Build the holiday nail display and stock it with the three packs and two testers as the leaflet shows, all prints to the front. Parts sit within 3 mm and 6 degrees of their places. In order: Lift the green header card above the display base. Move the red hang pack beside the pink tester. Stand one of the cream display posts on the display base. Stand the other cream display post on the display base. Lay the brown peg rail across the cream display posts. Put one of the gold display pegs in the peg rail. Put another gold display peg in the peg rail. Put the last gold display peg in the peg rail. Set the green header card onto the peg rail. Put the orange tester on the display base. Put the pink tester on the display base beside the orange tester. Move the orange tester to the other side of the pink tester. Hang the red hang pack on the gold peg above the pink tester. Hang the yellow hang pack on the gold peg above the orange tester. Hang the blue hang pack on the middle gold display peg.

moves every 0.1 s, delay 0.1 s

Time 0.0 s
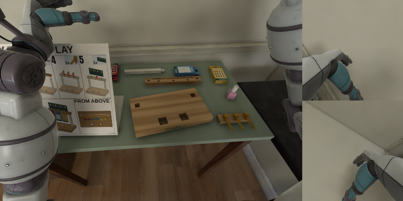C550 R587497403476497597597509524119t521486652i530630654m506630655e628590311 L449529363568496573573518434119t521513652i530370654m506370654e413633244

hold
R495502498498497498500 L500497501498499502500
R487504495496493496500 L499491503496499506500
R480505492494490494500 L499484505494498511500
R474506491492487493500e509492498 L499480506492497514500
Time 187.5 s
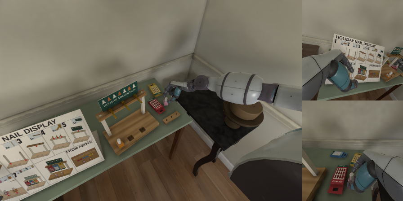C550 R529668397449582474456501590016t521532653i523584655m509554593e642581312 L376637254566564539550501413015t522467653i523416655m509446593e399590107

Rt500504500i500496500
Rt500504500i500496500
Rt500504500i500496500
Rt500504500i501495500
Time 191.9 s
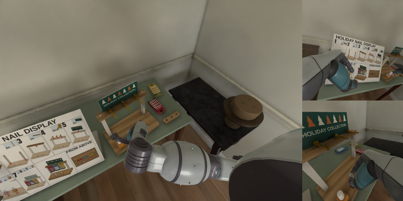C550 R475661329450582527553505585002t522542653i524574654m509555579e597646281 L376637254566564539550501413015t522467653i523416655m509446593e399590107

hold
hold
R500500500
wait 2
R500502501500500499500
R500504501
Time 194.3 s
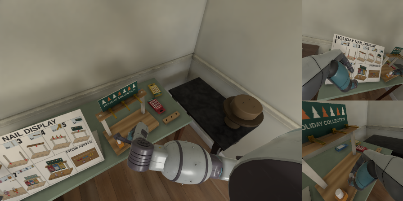C550 R475665330448582523552508585003t523541653i524573654m509556579e599645280 L376637254566564539550501413015t522467653i523416655m509446593e399590108

R500502500
Rt501509498i501494498
Rt500503499i500498499
Rt500499500i500501500
hold
Rt500499500i500501500
Rt500499500i500501500
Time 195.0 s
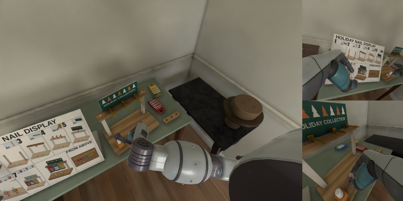C550 R475665329448582523552508585005t523539653i524575654m509556579e599645280 L376637254566564539550501413015t522467653i523416655m509446593e399590107

Rt500497500i499503500
Rt500493500i499508500m500499503
Rt500493500i499508500m500499504
Rt499495500i499506500m500499509
Rm500499509
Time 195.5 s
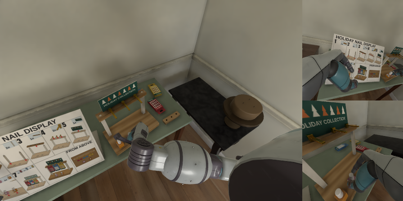C550 R475665330448582523552508585016t522532653i523583654m509555582e599645280 L376637254566564539550501413015t522467653i523416655m509446593e399590107

Ri499502500m500500508
Rm500500503
Rm499500503
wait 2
R501499500
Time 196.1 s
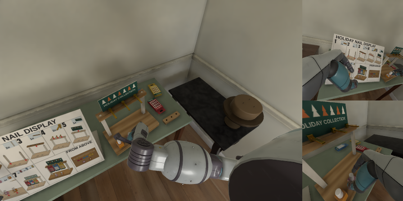C550 R475665330448582523552508585018t522531653i522586654m508554592e599645280 L376637254566564539550501413015t522467653i523416655m509446593e399590107

R505491497
R510481494
R515471491500501500500e508496502
R516466487501503501500e505497501
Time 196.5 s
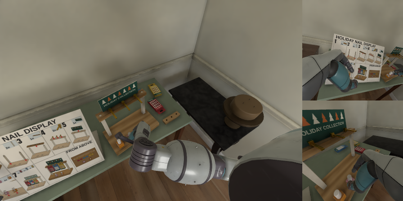C550 R478659328448582523552508585018t522531653i522586654m508554592e601644280 L376637254566564539550501413015t522467653i523416655m509446593e399590107

R505473483504507502500
R492484479506512504500
R483491477507514505500e460527465
R481493478507515505500e456528454
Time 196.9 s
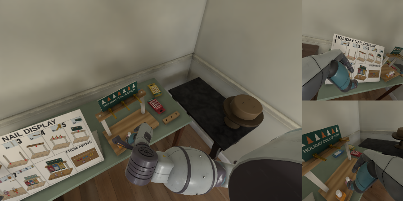C550 R478649321448578535561506579018t522531653i522586654m508554593e597647276 L376637254566565539550501413015t522467653i523416655m509446593e399590107

R481495478507515505500e455525448
R482495479508515505500e456520446
R482502484507514504500e462514448
R482509489506511504500e469509454
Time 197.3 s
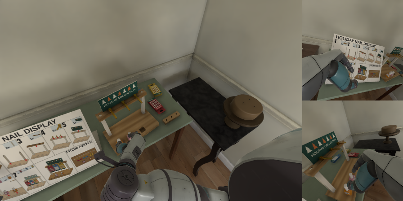C550 R471646313452570553576503565018t522531653i522586654m508554593e579657256 L376637254566565539550501413015t522467653i523416655m509446593e399590107

R486515497504506502500e483504472
R492518503e496501490
R497511505e501499500
R500505502
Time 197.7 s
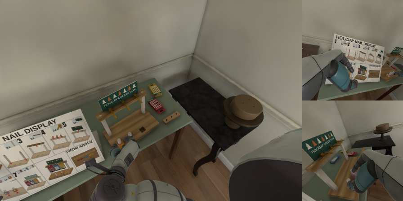C550 R466652313455566560581502559018t521531653i522586654m508554593e571659244 L376637254566564539550501413015t522467653i523416655m509446593e399590108

hold
hold
hold
hold
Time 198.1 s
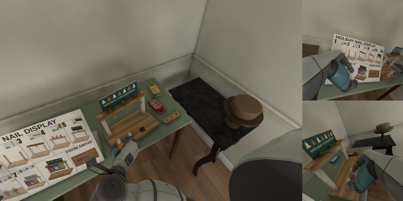C550 R466652313454566560581502559018t521531653i522586654m508554593e571659244 L376637254566564539550501413015t522467653i523416655m509446593e399590108

hold
R495507505
R490514509
R490516510
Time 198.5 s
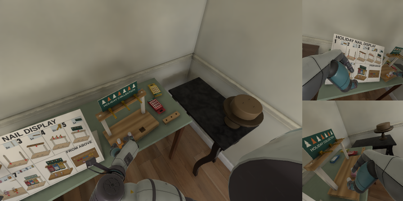C550 R464654314455566560581502559018t521531653i522586654m508554593e570659244 L376637254566565539550501413015t522467653i523416655m509446593e399590108

R492515508501501501500e497501505
R495513506
R497510504500500500500
R499505502
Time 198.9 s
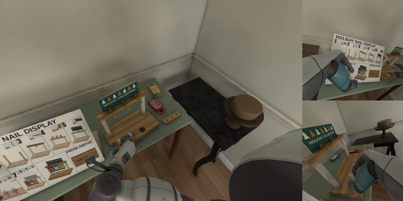C550 R462660317455565561581503558018t521531653i522586654m508554593e569660245 L376637254566564539550501413015t522467653i523416655m509446593e399589107

hold
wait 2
Rt500503500i500498500
Rt500504500i500497500
hold
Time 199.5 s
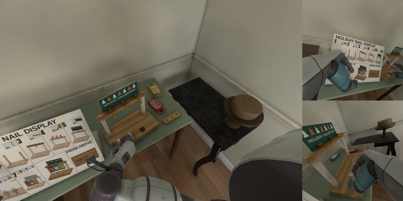C550 R461661318455566560581503558018t522532653i522586654m508554593e569660245 L376637254566564539550501413015t522467653i523416655m509446593e399590107

Rt500503500i501497500
Rt500503500i501497500
Ri500497500
Rt500503500i500497500
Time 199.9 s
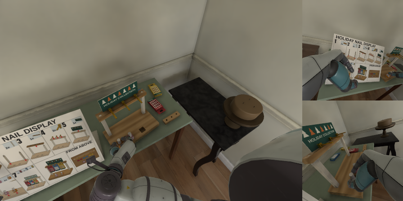C550 R462661318455566560581503558011t522536653i524582654m508554593e569660245 L376637254566564539550501413015t522467653i523416655m509446593e399590107

Rt500503500i500497500
Ri500497500
Rt499503500i500497500
Rt499503500i500497500
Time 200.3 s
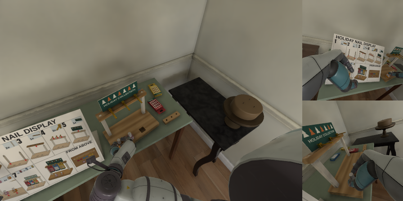C550 R462661318455566560581503558006t522540653i524578655m508554593e569660245 L376637254566564539550501413015t522467653i523416655m509446593e399590107

Ri500496500
Rt500503500i500499500
Rt500501500i500499500
Rt501505498i501495498m500500498
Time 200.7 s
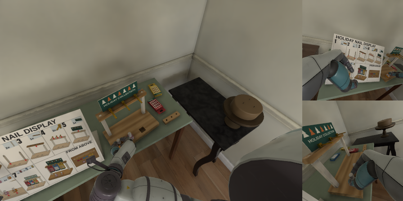C550 R462661318455566560581503558003t521542653i524577655m508554593e569660245 L376637254566564539550501413015t522467653i523416655m509446593e399590107

Rt501509497i502490497m501499496
R500493500t501510497i502489497
R500480500m500500496
R509476497500497500500m500500496
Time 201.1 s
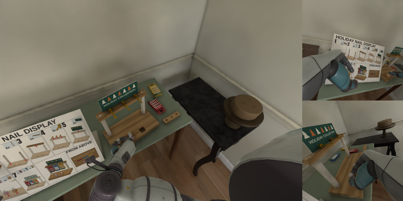C550 R462659318455566560581503558001t521543653i524575654m509553589e569660245 L376637254566564539550501413015t522467653i523416655m509446593e399589107

R527485492500493500500t501510497m500500496e535494483
R542498493500488500500m500500496e564487484
R547506500500484501500e580479490
R543507512500482501500m500500496e582473502
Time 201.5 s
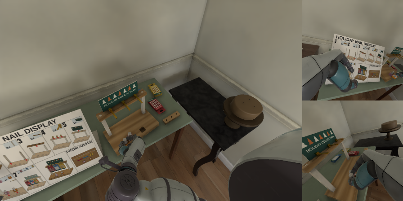C549 R473654316447566554573503568001t521543653i524575654m509554584e582657241 L376637254566564539550501413015t522467653i523416655m509446593e400590108

R535503523500481500500
R527500531501480500500
R523498537501480500500m500501498e566455553
R521496537500480500500e560449556
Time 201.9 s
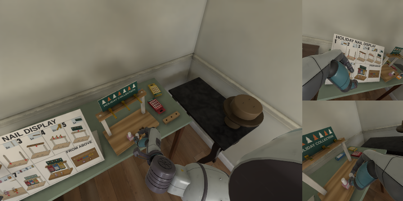C550 R487656325434566537551503586001t521543652i524575654m509554581e614644249 L376637254566564539550501413015t522467653i523416655m509446593e399590107

R519495534499480501500e554445553
R516496529500480501500m500501499e547443547
R513497525500480500500e539444543
R509497521500480500500e531446539
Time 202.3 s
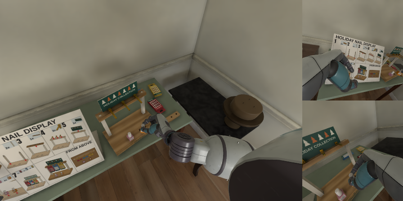C550 R494654337426565516524504597002t521543652i524575655m509555579e636622271 L376637254566564539550501413015t522467653i523416655m509446593e399590107

R506498516500481501500e524450535
R504498511500481501500e517455532
R501499508499480500500e512459531
R499499507499480500500e506463531
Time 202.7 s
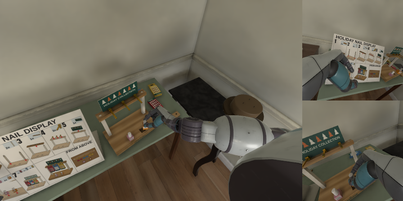C550 R496653342424565495496504600002t521543652i524575655m509555579e647602286 L376637254566565539550501413015t522467653i523416655m509446593e399589107

R497499507500480500500e501467531
R495501505500481500500e497474529
R493499504500483500500e494480527
R492499503500484500500e492482527
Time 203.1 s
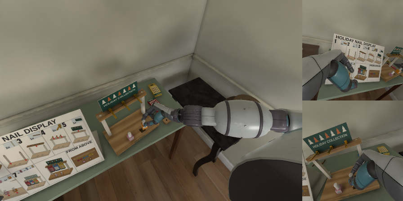C550 R494653343428565474469504595002t521543652i524575655m509555579e648589298 L376637254566565539550501413015t522467653i523416655m509446593e399590107

R492501503500486500500e490483527
R493502503500488500500e489483526
R493503502499489500500e488482526
R495507502499491500500t502510497e488486523
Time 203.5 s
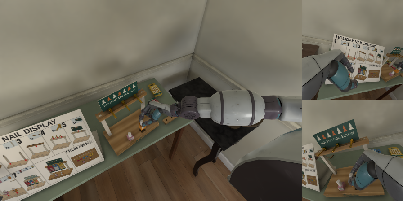C550 R491653343434565461452504587002t521543652i524575655m509555579e644582309 L376637254566565539550501413015t522467653i523416655m509446593e399589107

R497515502500494500500e489494516
R499518501500497500500e492501509
R500509501
R500503500
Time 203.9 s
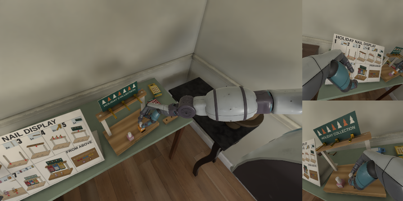C550 R490658344437564456445504584002t522543652i524575655m509555579e640579315 L376637254566565539550501413015t522467653i523416655m509446593e399589107

hold
hold
hold
R501503502499500499500
R503505503498501498500
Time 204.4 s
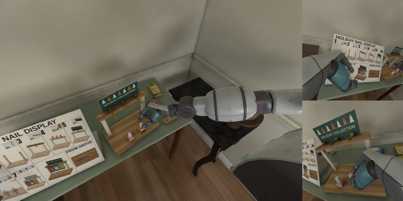C550 R490659344437564456445504584002t522543652i524575655m509555579e639579316 L376637254566564539550501413015t522467653i523416655m509446593e399590107

hold
R501501500
R500500500
hold
hold
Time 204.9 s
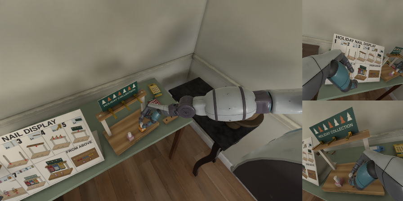C550 R491660345438565456446506584002t522543652i524575655m509555579e639579316 L376637254566564539550501413015t522467653i523416655m509446593e399590107

R500502500
R500503500
R500504500
R500503500
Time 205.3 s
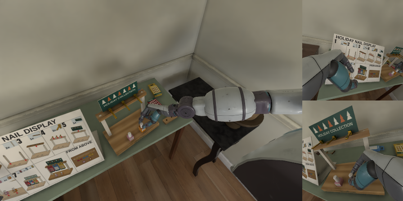C550 R491661345438565456446506584002t522543652i524575655m509555579e639579316 L376637254566564539550501413015t522467653i523416655m509446593e399590107

R500502500
hold
hold
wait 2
R500505501
